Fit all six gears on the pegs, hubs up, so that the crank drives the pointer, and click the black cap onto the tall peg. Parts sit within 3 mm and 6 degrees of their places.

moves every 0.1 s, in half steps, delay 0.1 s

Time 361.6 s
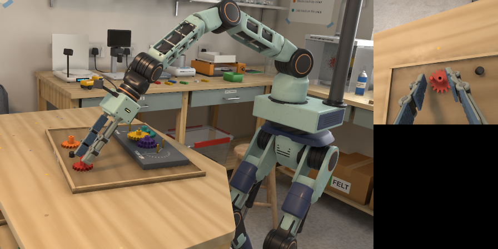C516 R443598493451580466443500582034e530504577

hold
hold
hold
hold
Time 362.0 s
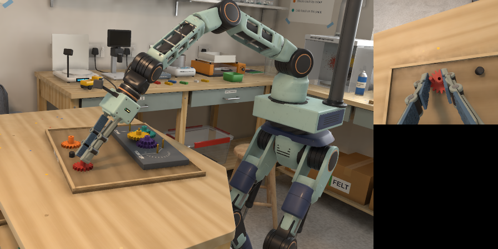C516 R443598493451580466443500582025e530504577

hold
R500484500
R500466502
R501438504
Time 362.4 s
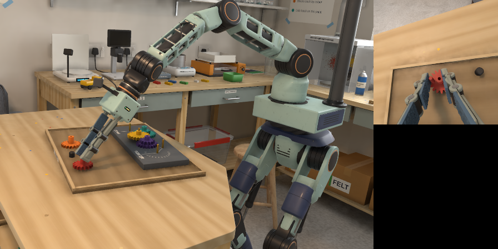C516 R443596493450580466443500582025e530503577

R504420510
R514430538
R522452569500502500500
R525476591
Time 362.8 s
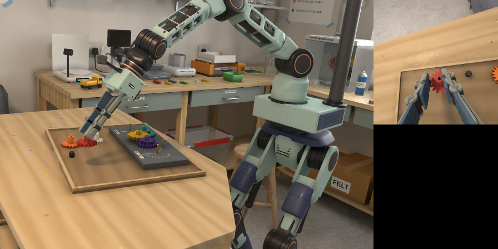C516 R445580501450579466444500583025e534489586

R528496597502502498500
R529504599502504498500
R531504600
R531504600502504498500
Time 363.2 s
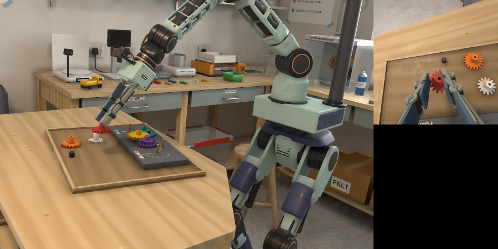C516 R451579520449579467446500584025e539479595

R529504601
R529504599500502498500
R531502598500504498500
R530502596
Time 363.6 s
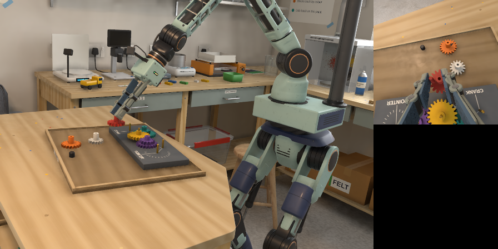C516 R458579544449580468448501585025e549468609

R529504590502502500500
R523512579500502500500
R519516564
R511520539502502498500
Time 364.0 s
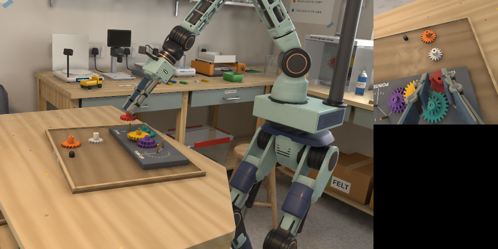C516 R463581560448579468449501586025e553464615

R503518516
R501512504
hold
hold
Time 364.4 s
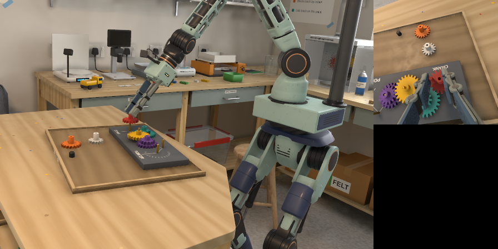C516 R464584564449580469450501586025e553464616

hold
R498504500498500500500
R496506503
R498510502
R500514500
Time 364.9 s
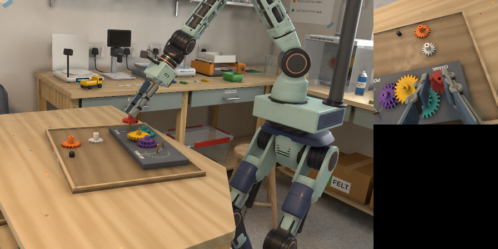C516 R464584564448580469450501586025e553465616

R500520500
R500524498
R500526498
R500520500
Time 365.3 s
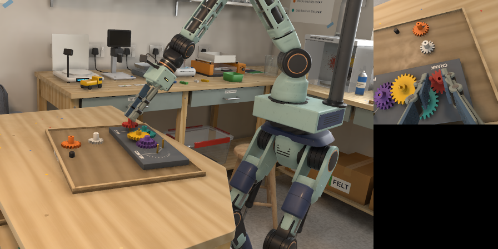C516 R463589564449580469450501586025e551466612

R500516500
R500512500
R500508498
hold
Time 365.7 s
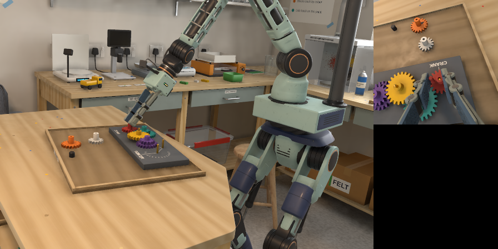C516 R463592564448580469450501586025e550467608

hold
R500502500500500500512
hold
hold
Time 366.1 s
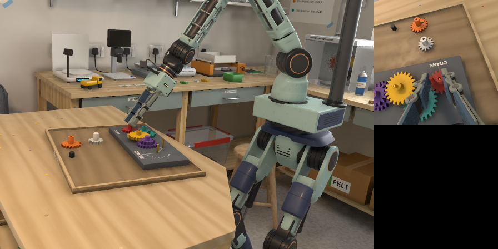C516 R463593564448580469450501586029e550467607

hold
R500498500
R500486500
R498472498
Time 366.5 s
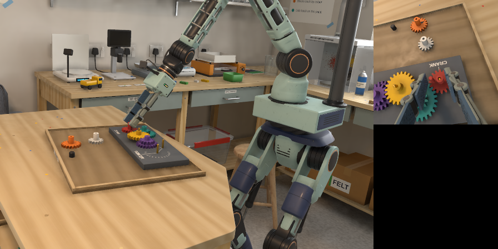C516 R463593564448580469450501586037e550467607

R484460487500504500500
R464458469502506498495
R447476452502510498500
R436498448502512498500
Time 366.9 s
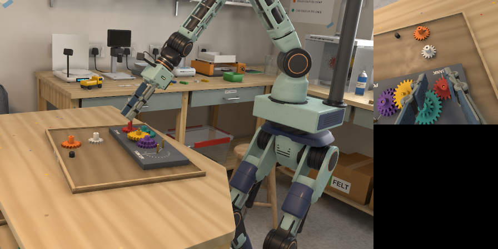C516 R460585560448580470452501588037e550466613

R442512447502512498500
R455514461502510500500
R469512475500506500500e484522462
R481510485e491514473
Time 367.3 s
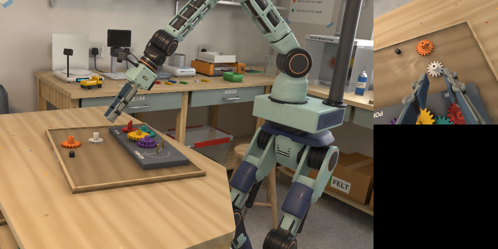C516 R448586550448582476459500591032e542474606

R493506493500502502500e496506487
Re499500494
R500500500
hold
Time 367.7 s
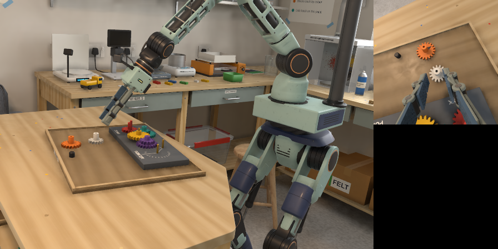C516 R445588548447582477461500592032e541476602

R498504500
R491514497
R483528493
R474538490
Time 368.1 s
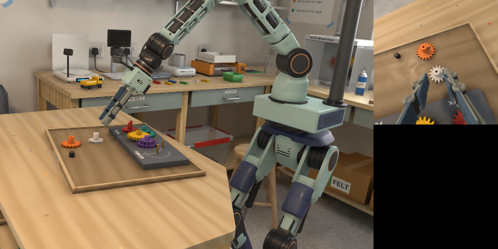C516 R444590548447582477461500592032e538478601

R474540488
R480530491
R487518494
R493508497
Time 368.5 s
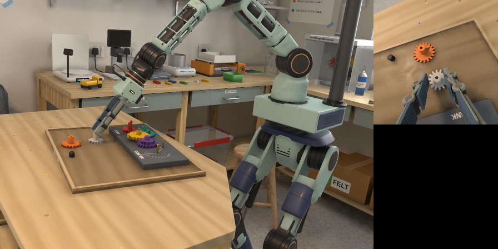C516 R439598546447582477461500592032e534484599

hold
hold
R500500502500500500468
hold
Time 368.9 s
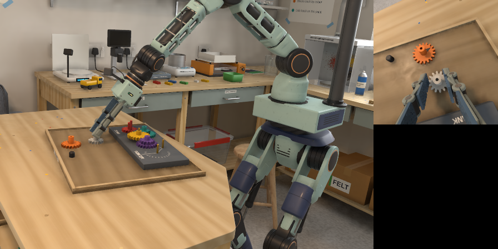C516 R439598545447582477461500592032e534485598

hold
R500500500
hold
hold
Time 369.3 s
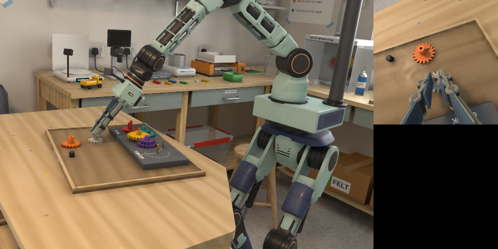C516 R439598546447582477461500592015e534485598

hold
hold
R500484500
R500462500
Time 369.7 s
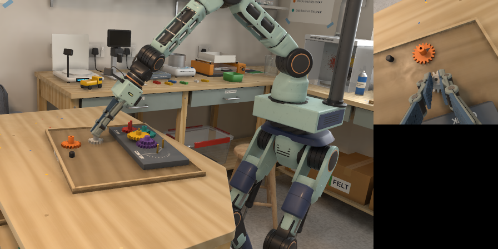C516 R439598546447582477461500592015e534485598

R506432499
R515416495
R546430486
R578460479500498498500
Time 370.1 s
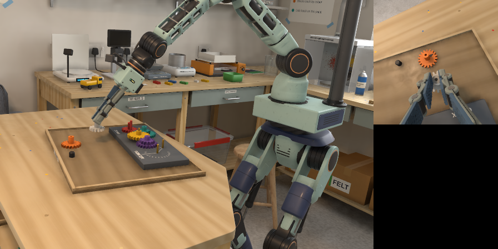C516 R441583545446581477461500592015e540476603

R596484470
R602496469500498500500
R602502469
R603502471500498498500
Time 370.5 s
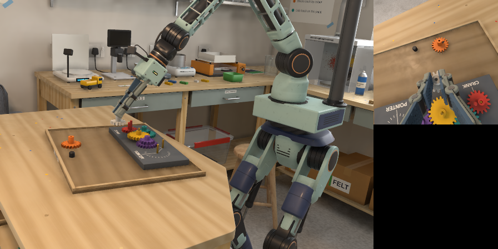C516 R460580540447581476459501591015e552467598

R603504471e578470457
R599506471e579476452
R589508473500498500500
R570514480
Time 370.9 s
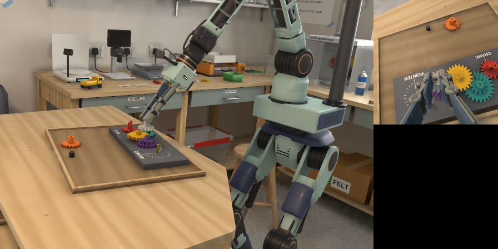C516 R484580533447581475458501591015e573460586

R544520486
R521520492
R508514497
hold
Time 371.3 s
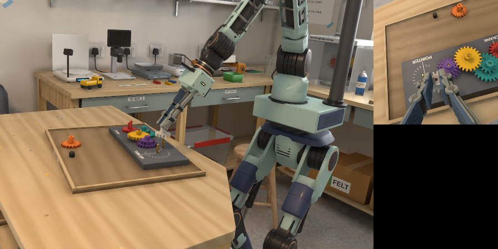C516 R492583531447581475458501591015e579460579

hold
hold
R500504502502496500500
R500512502502492500500
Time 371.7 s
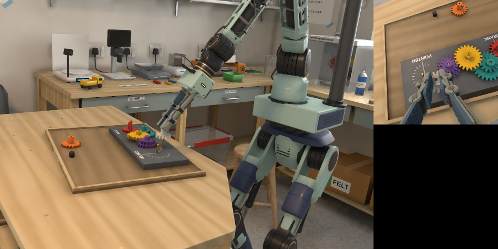C516 R493584531448581475457500590015e579461579

R500518502502490500500
R500518500500490500500
R500518500500488500500
R500520500500488500500
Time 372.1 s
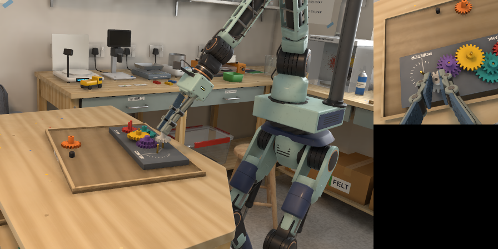C516 R493588531450582472451500587015e579463574

R500520500500492500500
R500518500
R500516500
R500512500
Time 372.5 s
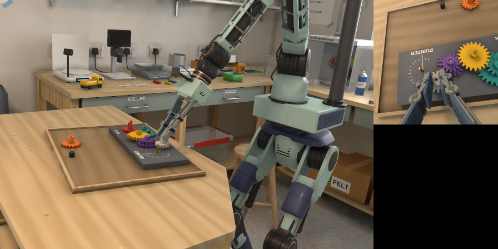C516 R493591531451582469446500584015e579465570

R500506500
hold
hold
R500502500500500500512
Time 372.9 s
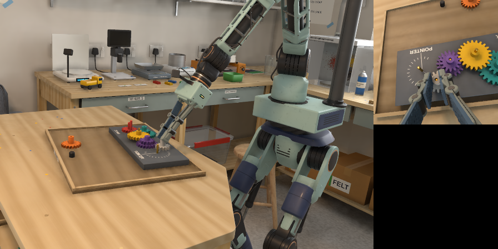C516 R493593531451582469447500585015e580466568

hold
hold
hold
R500492500
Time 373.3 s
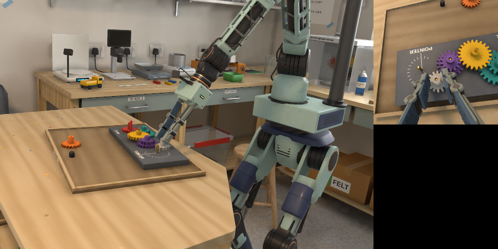C516 R493593531451582469447500584027e580467568

R500476500
R492468501
R474470504e473482547
R464476504500502500500e465490544
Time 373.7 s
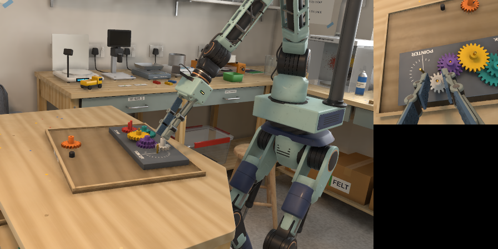C516 R491588531451582469447500585027e577463575

R460476503e476496526
R444480503498504502505
R420492507500506500500
R400498509500506500500
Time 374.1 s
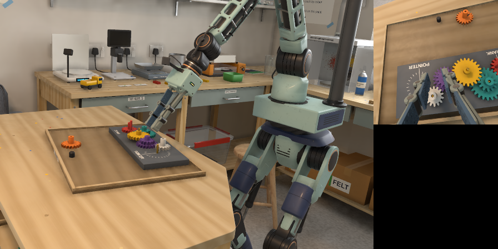C516 R483584532450581470448500586029e573463578

R396498507500506502500
R394498510498506502500
R398500509498506502500
R396500509498508502500
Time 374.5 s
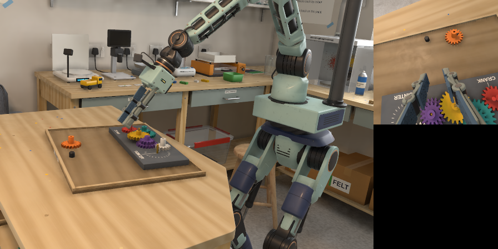C516 R458584534449582473452500588032e562477566

R396502507498506502500
R406506508498506502500
R422512507499506504500
R444512503
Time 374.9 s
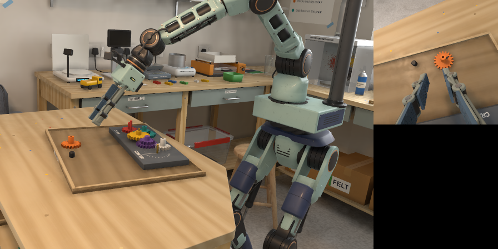C516 R439585536448582475456500590032e553487562

R462512502496502503500
R480508501
hold
hold
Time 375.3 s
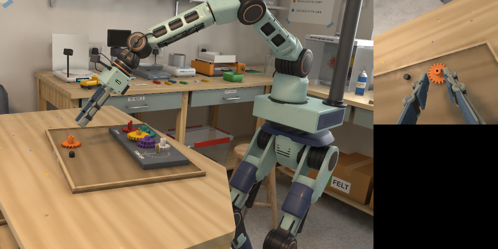C516 R430588537447581475458500591032e547494562

hold
hold
R489514498
R481530493
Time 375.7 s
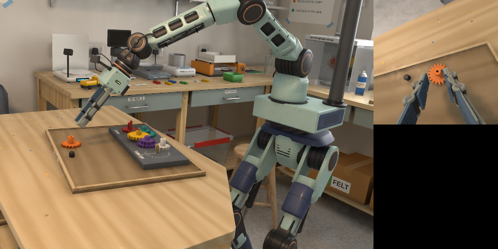C516 R430588536446580475458500591032e547494562

R476540492502502500500
R474540490
R480530491500500502500
R487520496
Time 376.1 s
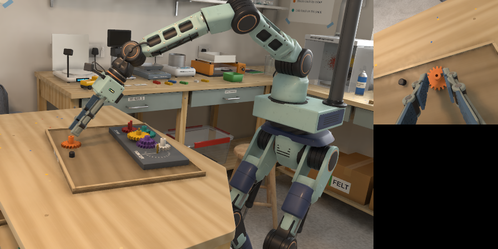C516 R425595535446581476459500591032e542502561

R493508497
hold
hold
R500498500500500500468
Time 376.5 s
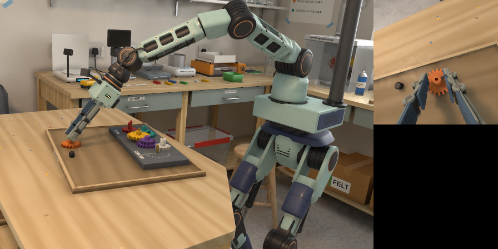C516 R423598534446580476459499591032e541505561

hold
hold
hold
hold
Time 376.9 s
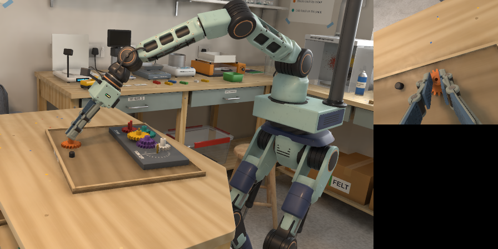C516 R423598534446580476459499591015e541505561

hold
hold
hold
R500484500
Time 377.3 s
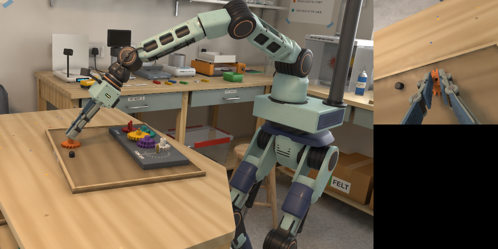C516 R423598534446580476459499591015e541505561

R502462500
R506432499
R516416497
R547430490500498500500
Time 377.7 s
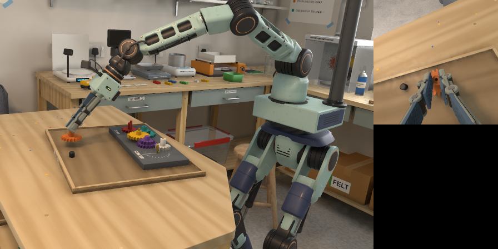C516 R423590534445580476458499591015e543501561

R580460483500494500500
R600484477500492500500
R604498477502492498500
R606504476502492498500
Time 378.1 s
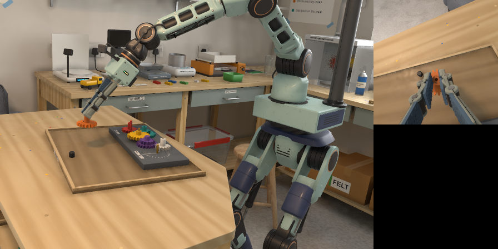C516 R441579530446580473454500589015e559483561

R607504476502492498500
R609504476502492498500
R604504477502494498500
R604504477502492498500
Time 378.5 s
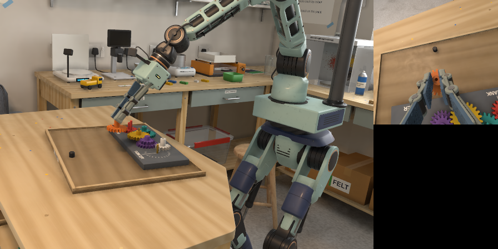C516 R464579525448580470450499586015e573472565

R604506477500492500500
R588510479500494500500
R570516484502496498500
R543520489502496498500
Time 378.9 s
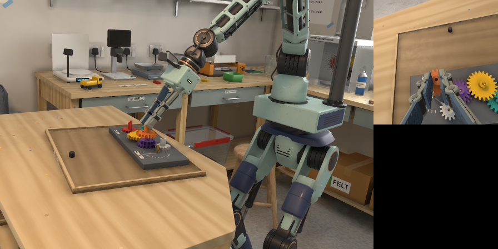C516 R483580521449580468446499584015e579466570

R520520497
R506514501
hold
hold
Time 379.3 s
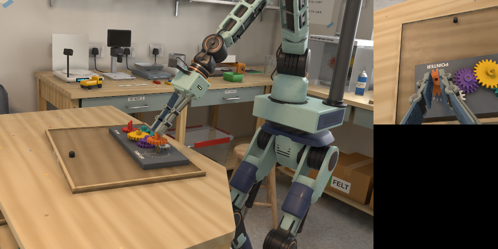C516 R489584519450580468444499583015e578464572

hold
R500508500
R502516502500500498500e469500519
R501526504e449502535
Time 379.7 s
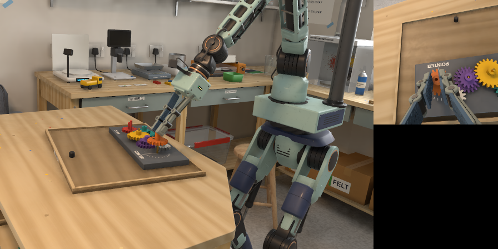C516 R490585519450580468444499583015e577464573

R500524502e435504549
R498522500e444506540
R498518500e458508525
R498518500e470510515
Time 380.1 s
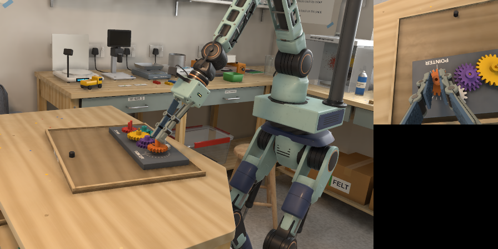C516 R490590520451581468445499583015e566465581

R498514500e481508507
R498508500
hold
hold
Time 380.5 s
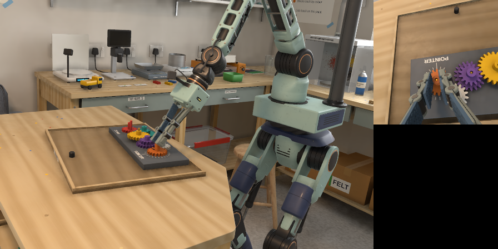C516 R490593520451581467444500583015e561467583

R498502500500500500512
hold
hold
R502502498
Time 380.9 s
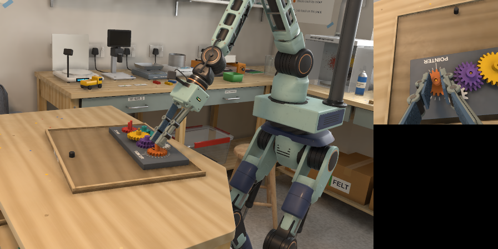C516 R489593520451581467444500583025e561467584

R502498500
R500484500
R498472502502500500500
R488472500
